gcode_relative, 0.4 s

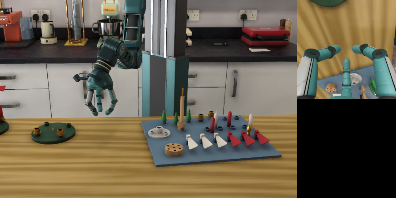R 459 194 97, 1 0 -100, -100 0 -1, 31, tips 0 -24 152, 21 12 152, -21 12 152. Base. Camera 1216 1168 600, -68 -65 -35, -69 72 1

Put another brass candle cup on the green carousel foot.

G91 G1 X-82.8 Y42.7 Z5.5 A0.0 B-0.1 C2.0 S31.3
